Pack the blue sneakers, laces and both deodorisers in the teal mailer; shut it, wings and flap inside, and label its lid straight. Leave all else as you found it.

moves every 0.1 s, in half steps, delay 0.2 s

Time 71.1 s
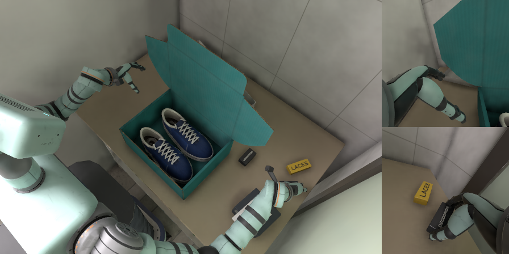C561 R595741324507594534600494497064t513502605i518578606m503579605e516713257 L453699413559581504487514402081t513511603i518411604m504410605e371719387

hold
Rt503542491i500471497m501485498
hold
R494494500
R480486500503498503500t503541492i499472497
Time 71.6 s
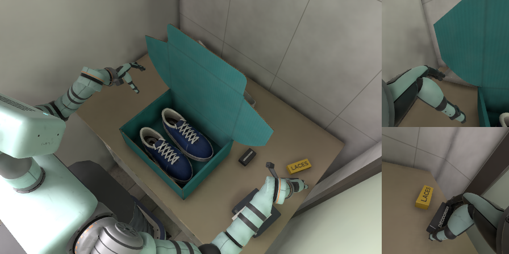C561 R595738325507594534600493497064t513502605i518578606m503579605e516713258 L453699413559581504487514402081t513511603i518411604m504410605e371719387

R460476501509494506500
R436464505514490508500t503540492i499473497
R419454508514486511500m500486499e484514471
R410450513514484514500e487508476
R408448517513482515500t502539493i500474498
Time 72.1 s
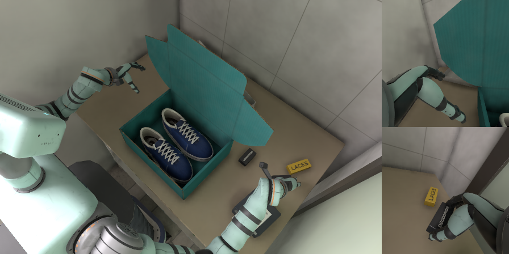C561 R582731327499590543600499504064t513502605i517578605m504578605e513716253 L453699413559581504487514402081t513511603i518411604m504410605e371719387

R408448522510482515500t502535495i500477499m500488499
R407452524506482517500t502532496i500479499
R407450527503480517500t502531496m500489499
R408450531502480516500t501530497i499480499
R409452534499482513500t501529497m500490499
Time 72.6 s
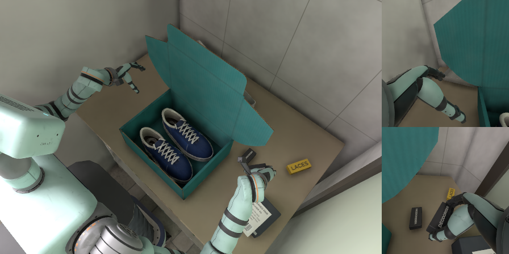C561 R559719332482586548598511518064t513502605i518578605m503579605e510717251 L453699413559581504487514402081t513511603i518411604m504410605e371719387

R409452537499484510500t501528498i499481500
R409452539497486509500
R409452539496486507500t502532496i499479499m500489499e530472543
R409456542496488504500t502535495i499477499e529470551
R409458545497492500500t502538494i500475498m500488499e530462558
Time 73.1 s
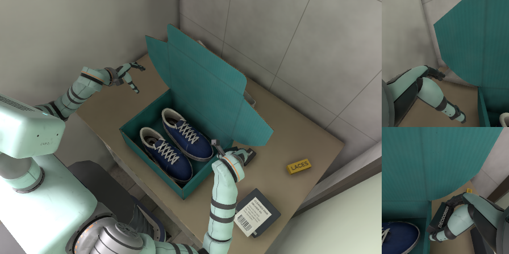C561 R531706343466584543592520533064t513501605i517578605m503578605e517711259 L453699413559581504487514402081t513511603i518411604m504410605e371719387

R407460549497494494500t502537494e528458566
R406466551498496490500i500476499e522456577
R403474551500500483500e512460585
R403484551503502477500t502535495i499477499e498466593
R406500554508502474500t502534496i499477499e479486591
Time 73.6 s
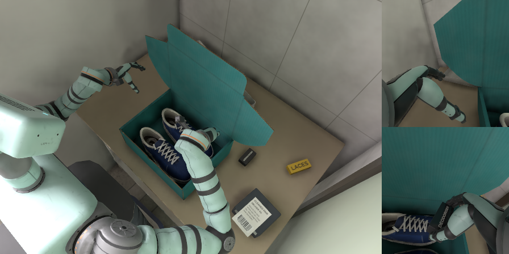C561 R508698355470587539592515536064t513502605i518578605m503578605e524702273 L453699413559581504487514402081t513511603i518411604m504410605e371719387

R407518552511500474500t502532496i499478499m501489499
R416538546512494481500
R426552542513486490500t502535495i500477499m501488499e464532526
R438558538511480500500e490512504
R454560530509478508500e504500490
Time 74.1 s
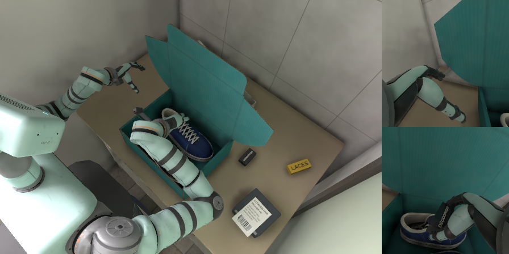C561 R484704370489588546592492538064t513502605i517578605m504579605e517701295 L453699413559581504487514402081t513511603i518411604m504410605e371719387

R472552517506482508500e508500483
R487540507503488506500
R496534501
R499528499t501527498i499482500m500491500
R500514497t500509500i500494500m500497500
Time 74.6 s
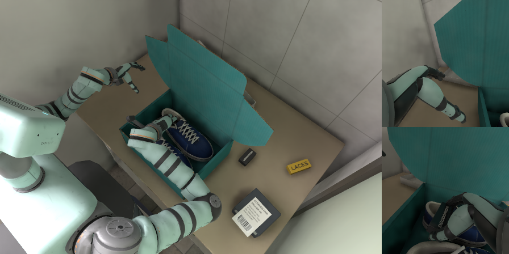C561 R475718377479585548586493550064t513502605i518578605m504579605e515703294 L453699413559581504487514402081t513511603i518411604m504410605e371719387

R501502499t500499500i500501500m500501500
Rt500499500i500501500m500501500
Rt500499500i500502500m500502500
Rt500499500i500502500m500502500
Rt500494500i500506500m500506500
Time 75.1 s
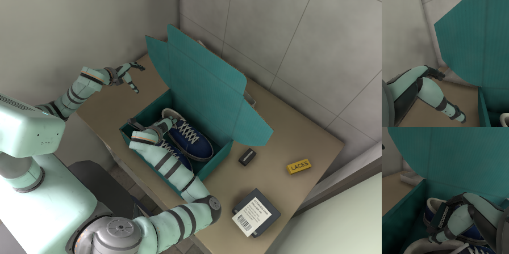C561 R475722377478585548586493551069t513499604i518580605m504580605e515705293 L453699413559581504487514402081t513511603i518411604m504410605e371719387

Rt500493500i500506500m500507500
Rm500505500
hold
hold
hold
hold
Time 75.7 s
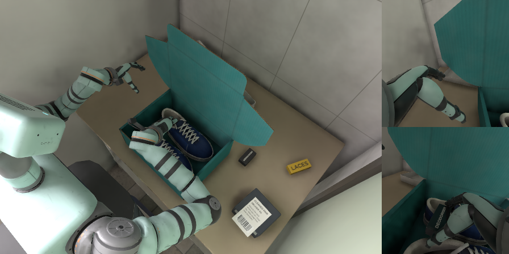C561 R475722377478585549586493551081t513492604i518587605m504587605e515705293 L453699413559581504487514402081t513511603i518411604m504410605e371719387

hold
R500498494
hold
R500498497
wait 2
R499476499
R501454499496498501500t500505501i499498500m500498500e507480515
R506440497486492503500t500511501i499493500m500492500e514462525
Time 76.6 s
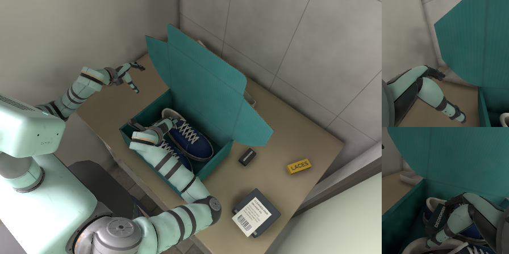C561 R475721377478585548586493551081t513492604i518587605m504587605e515705292 L453699413559581504487514402081t513511603i518411604m504410605e371719387

R508434497477486503500t500513500i500489500m500488500e517450531
R511440494473482502500t500508500i500492500m500493500
R515446490473476502500t500510500i500494501
R518456484477472503500t500501500i500499500m500498500
R520464483480470503500t500508500i500496500m500497500
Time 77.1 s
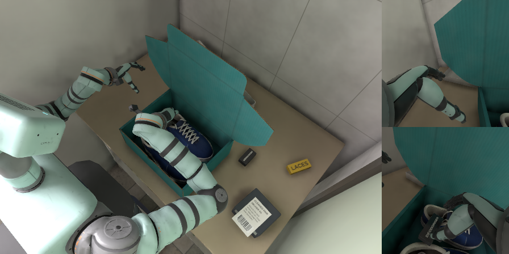C561 R478705375471592527578507563059t513505605i518576606m504577605e521691299 L453699413559581504487514402081t513511603i518411604m504410605e371719387

R525472480483468503500t501519497i500487499m500492499
R528478477487466502500t500498500i500499500m500498500
R531484474490466499500t500493500
R534490471491466497500e510508470
R536496468494464497500
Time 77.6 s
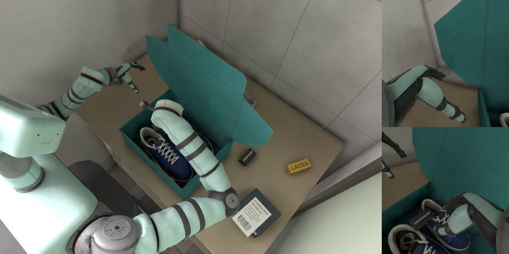C561 R484699370465593505557518580043t513515604i518569606m504572605e526685295 L453699413559581504487514402081t513511603i518411604m504410605e371719387

R541498464496464496500
R546500461496466493500
R552504458497466489500
R557508455498466487500e505516455
R560510453498466484500e502520455
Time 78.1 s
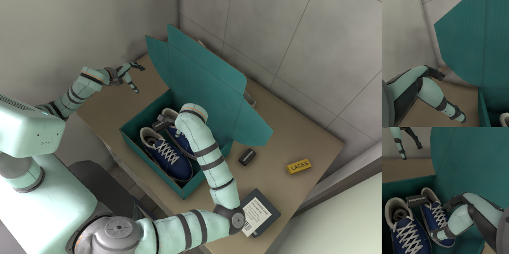C561 R496698360470595489529520594056t513505605i518573606m504574605e529687284 L453699413559581504487514402081t513511603i518411604m504410605e371719387

R564512451498468482500e504514453
R571512450500470480500e502512449
R576514448500472477500e498514451
R580516449500474475500e495516453
R583518452500476472500e494518458
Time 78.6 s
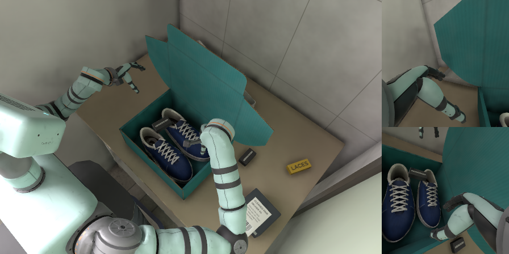C561 R515702346491598483501517598056t513505605i518573606m504574605e530691270 L453699413559581504487514402081t513511603i518411604m504410605e371719387

R584518454498478470500e490520462
R587518456498480470500e485524469
R589520461500482469500e484528476
R590524468501484467500e481532485
R592524472502486469500e479534493
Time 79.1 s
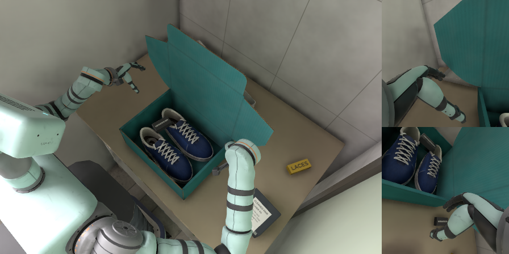C561 R541708333520597484485519597056t513505605i518573606m504574605e528697257 L453699413559581504487514402081t513511603i518411604m504410605e371719387

R593524476502488469500e477534500
R595528483504490467500
R593532493507492467500
R591534502508492469500
R589538512511492472500
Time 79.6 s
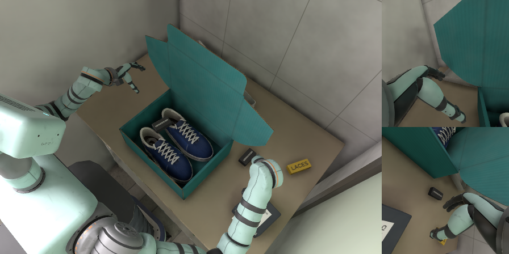C561 R568716327548587492478521595056t513505605i518573606m504574605e522705255 L453699413559581504487514402081t513511603i518411604m504410605e371719387

R587540520515492473500
R582544530518492476500
R578546540522492480500
R567546546524492484500
R554542547522492486500
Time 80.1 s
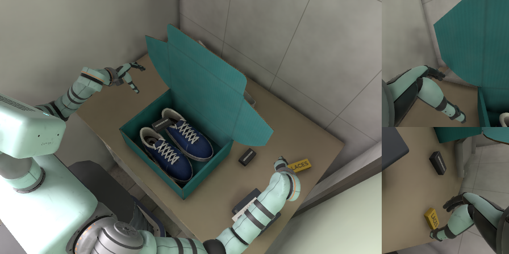C561 R594728332566575507474514596056t513505605i518573606m504574605e520709261 L453699413559581504487515402081t513511603i518411604m504410605e371719387

R539530538520494488500
R522518527514496494500
R507506515507498496500
hold
hold
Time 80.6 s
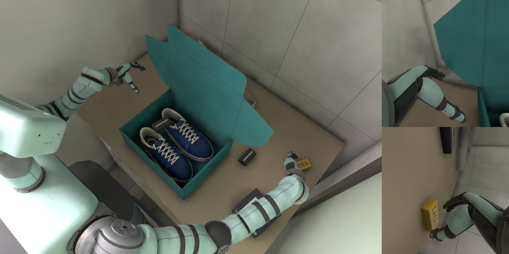C561 R607738342571566523469500595056t513505605i518573606m504574605e521705273 L453699413559581504487514402081t513511603i518411604m504410605e371719387

hold
hold
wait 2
R496494501
hold
hold
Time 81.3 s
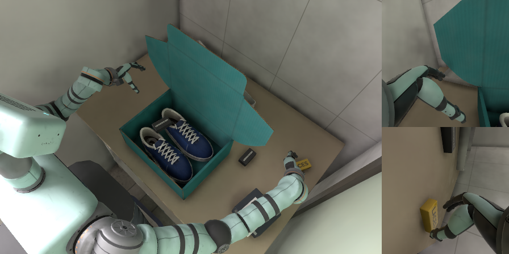C561 R606738343572566523469500595056t513505605i518573606m504574605e521705274 L453699413559581504487514402081t513511603i518411604m504410605e371719387

hold
R496504507500496500500
R496510516
R497518511500498500500
R496522504500498500500
R496520501
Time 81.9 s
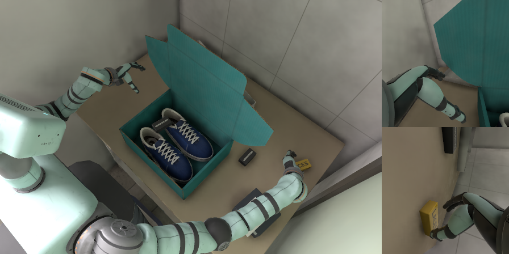C561 R606739345571566524468500595056t513505605i518573606m504574605e521705276 L453699413559581504487515402081t513511603i518411604m504410605e371719387

R496516499
R496506499
hold
R499496499
Rt500502500i500499500m500497500
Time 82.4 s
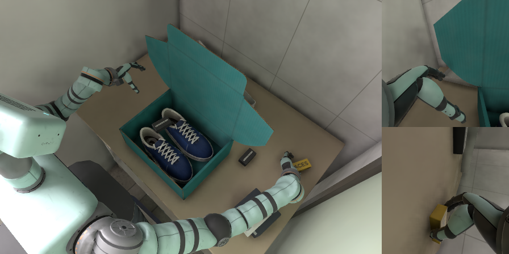C561 R606745345571566525467500594056t513505605i518573606m504574605e521704279 L453699413559581504487514402081t513511603i518411604m504410605e371719387

Rt500508500i500493500m500492500
Rt500512500i500490500m500488500
Rt500511500i500490500m500488500
Rt500510500i500490500m500495500
Rt500503500m500495500
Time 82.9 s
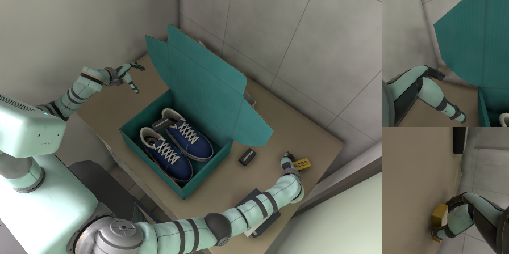C561 R606745345571566525467500594044t513511605i518568606m504567605e521704279 L453699413559581504487514402081t513511603i518411604m504410605e371719387

Rt500506499i500494499m500497499
Rt502523493i500485495m500491497
Rt504538484i499476491m500488495
Rt504539483i499476490m500487495
Rt504538483i499474490m500485495
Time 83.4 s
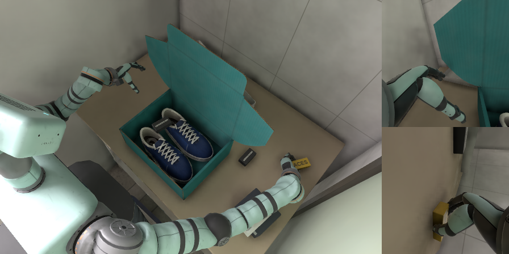C561 R606745345571566525467500594031t513516605i518560606m504560605e521704279 L453699413559581504487514402081t513511603i518411604m504410605e371719387

Rt504536485i500475491
R496492499t503533487i500477492m500487496
R496478499t502527490i499481494m500490497
R497464500t501521494i499486497m500492498
R499462499t501515496i499489497m500494498
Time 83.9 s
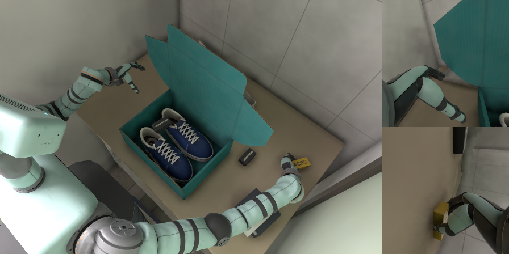C561 R606745345571566525467500594029t513518605i519560605m504560605e521704279 L453699413559581504487514402081t513511603i518411604m504410605e371719387

R497468497t501512498i500491499m500495499
R496480499t501510498i500493499m500495499
Rt501513498i500492499
Rt501520495i499488497m500493498
R499496499t502523494i499486496m500492498
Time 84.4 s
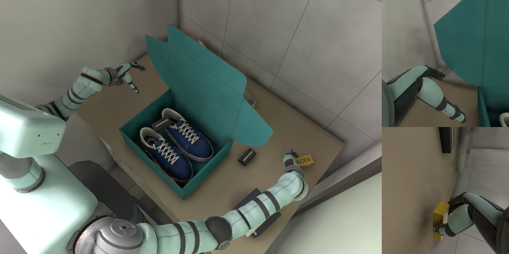C561 R606737345571566525467500594031t513516605i518560606m503560605e522704276 L453699413559581504487514402081t513511603i518411604m504410605e371719387

Rt502524493i499485496m500492497
R496492499
R483480497499500504500
R467466493499500510500
R447456485497502514500e488522469
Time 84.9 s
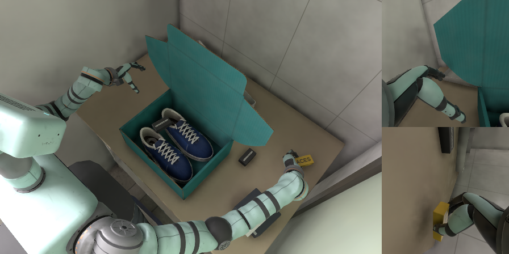C561 R605737345571566525467500594030t513517605i517560606m503559605e522704276 L453699413559581504487514402081t513511603i518411604m504410605e371719387

R429450478496504516500
R415454473496508513500
R408462469497508511500t501522494i500486496
R408464469500508508500
R406466473500510506500e468530458
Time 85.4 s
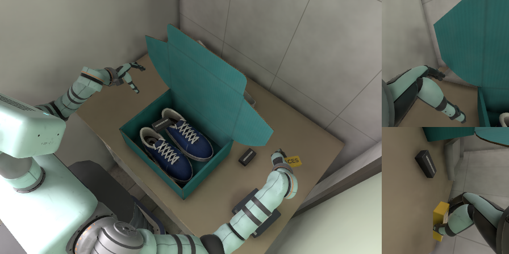C561 R587726340564575519472499596030t513517605i517560606m503559605e518711265 L453699413559581504487514402081t513511603i518411604m504410605e371719387

R404468479499510504500e468528469
R402468486500508503500e471522475
R400466494501506501500e474520483
R400464503503504500500e479516496
R403464511503502500500e483514512
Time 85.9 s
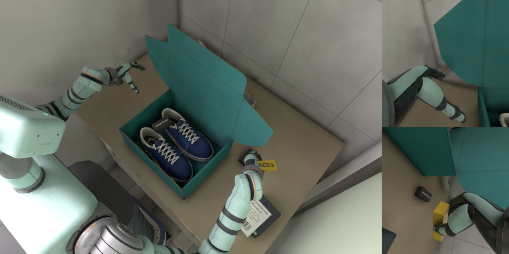C561 R561717334563577514480498598030t513517605i517560605m503559605e509719253 L453698413559581504487514402081t513511603i518411604m504410605e371719387

R404466521501500499500e488512524
R406468531503498497500e489512537
R406470537503496497500e489512548
R406476539501496496500e485512555
R406484542501494493500e478512557
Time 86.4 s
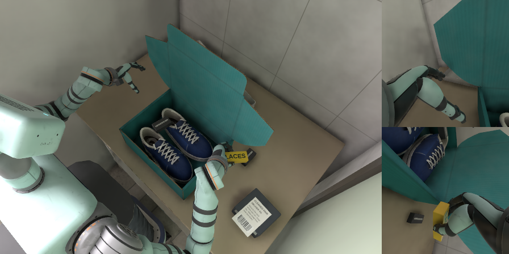C561 R534709340564575516481496598030t513517605i517560605m503559605e504723256 L453699413559581504487514402081t513511603i518411604m504410605e371719387

R406494542501492493500
R406504539501492493500
R404516535501494493500
R406526531498494493500t500521494
R414532522498494493500
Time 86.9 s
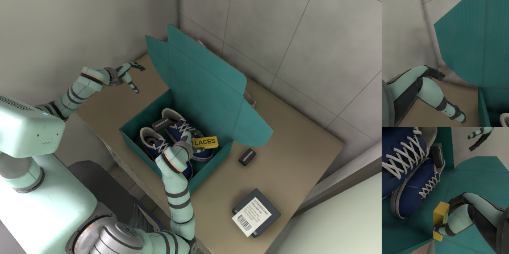C561 R509707351569570520475497597030t513517605i517560605m503559605e497727271 L453699413559581504487514402081t513511603i518411604m504410605e371719387

R427536515498494493500
R452538509499496496500t501523494m501492498
R475536503500498497500
R489532500t502524493i500486496
R496526499t502518495i500489497m500494498
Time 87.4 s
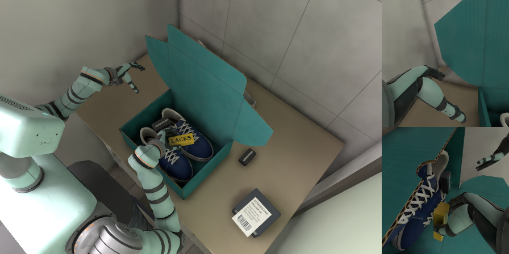C561 R490717357572566521472500596030t512517604i517559605m503560605e488731273 L453699413559581504487514402081t513511603i518411604m504410605e371719387

R500514497t501506499i500496499m500498499
Rt500499500i500501500m499500500
Rt500499500i500501500m500501500
Rt500499500i500502500m500502500
Rt500498500i500502500m500503500
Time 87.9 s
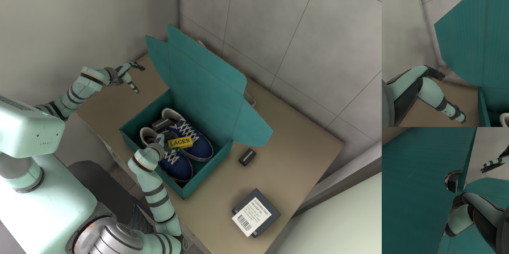C561 R489722357572565522471500596034t512514605i518561605m503561606e489731269 L453699413559581504487514402081t513511603i518411604m504410605e371719387

Rt500495500i499506500m500506500
Rt501493500i500508500m500508500
Rt501495500m500506500
Rt501498500
hold
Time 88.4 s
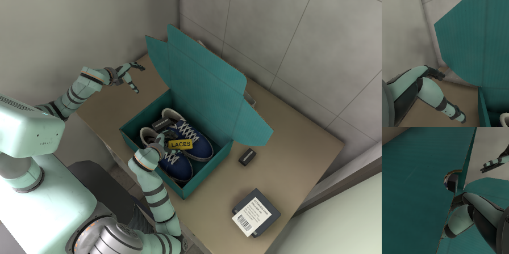C561 R489722357572566522471500596046t512509605i517567605m503568606e489731270 L453699413559581504487514402081t513511603i518411604m504410605e371719387

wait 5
R500498497
hold
R500498497
hold
hold
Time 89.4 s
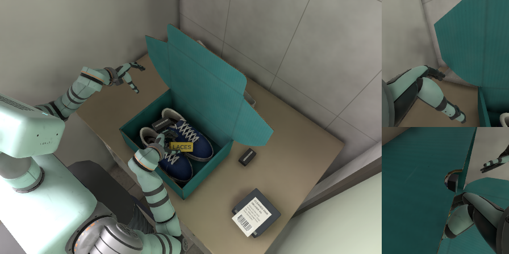C561 R489723357572566522471500596049t512508605i518570605m503570606e489731269 L453699413559581504487514402081t513511603i518411604m504410605e371719387

R500496497 L499494499
R500484497e479496496 L499482496e521506476
R499466499e450486494 L499466496501500499500e540504444
R497454497e442472491 L499454496e549492430
R497452494e446466492 L499450496e556482426
R499456496e452464492 L500458497e557476424
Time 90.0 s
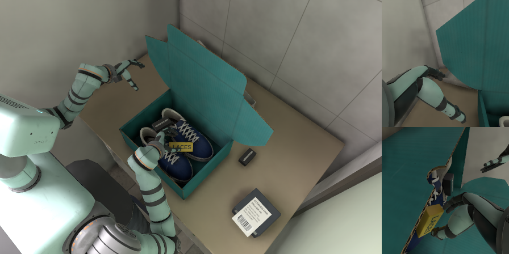C561 R489718357572566522471500596049t512508605i518570605m503570606e484730269 L453693413559580504487515402081t513511603i518411604m504410605e376720381

R500470500e457470492 L501472499e554478424
Re463486495 Le554488427
L500500500e542498454
Le520502486
L500496500
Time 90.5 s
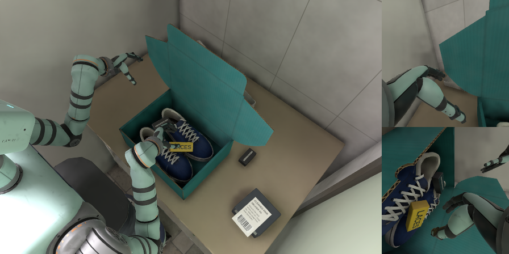C561 R489710357572566522471500596049t512508605i518570605m503570606e471722267 L453686413559580504487514402081t513511603i518411604m504410605e391715361

L500494497500500500500
R500496497t500499500i500501500m500502500
R510492493504500504500t500493500i500507500m500507500
R524486487511502508500t500488500i500512500m500512500e537494480
R542482480517504514500t500484499i500514500m500516500e550490465
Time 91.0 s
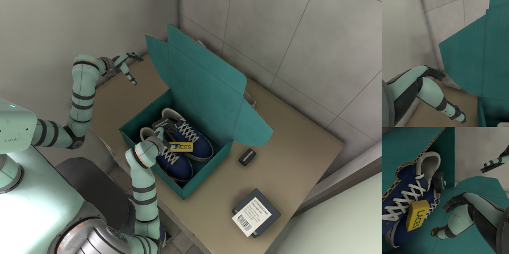C561 R489710357572566522471499596050t512508605i518570605m503570606e470722267 L453686413559581504487515402081t513511603i518411604m504410605e394715359

R559478474521506518500t500486498i500511499m500514499
R567478468524506521500i500508498
R570480465526506522500
R572484464526506525500i500503499m500502500
R572490461523506528500
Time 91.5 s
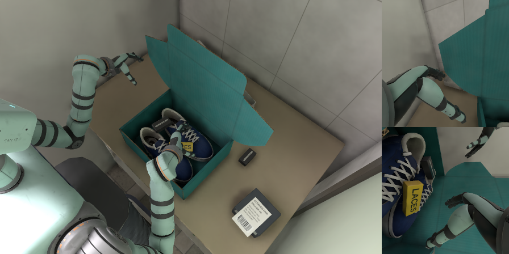C561 R504706350562572532478477595081t512490603i518587605m503589605e480721257 L453686413559581504487515402081t513511603i518411604m504410605e393715358

R570498462519506529500
R569504464519506529500
R567510465517506531500
R565514468513506532500e519482463 L497498500
R560520472509506534500e518482476
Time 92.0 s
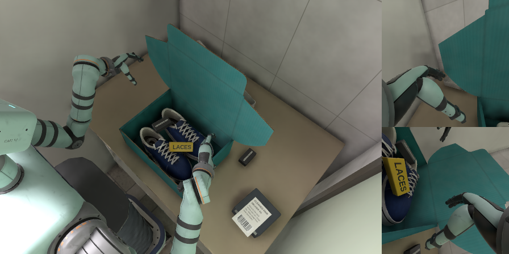C561 R523706341542579545493454588081t512489603i518589604m503590605e488715241 L453686413559581504487515402081t513511603i518411604m504410605e393715358

R558526478508506532500e521482481
R555528484506506534500e524484490
R551532488503506534500
R547534495500506534500
R544534501499508535500
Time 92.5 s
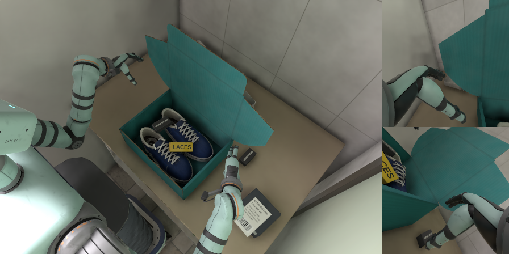C561 R540714335517585550514448584081t512489603i518589604m503590605e494710234 L453686413559581504487515402081t513511603i518411604m504410605e393715359

R540534505498510534500
R537534511496510533500
R534532517493510533500
R534530519493510533500
R533528524492512531500
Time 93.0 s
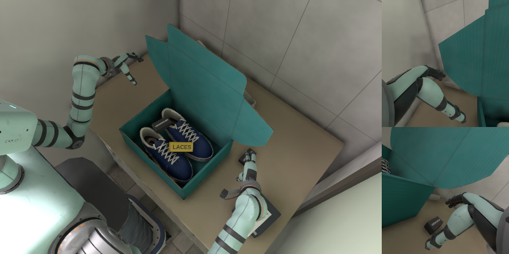C561 R551724336491587548537458583081t512489603i518589604m503590605e502707239 L453686413559581504487515402081t513511603i518411604m504410605e393715359

R531526528489514531500
R530524532488514530500
R527520535488514530500
R525516535488516527500
R522514535486516523500
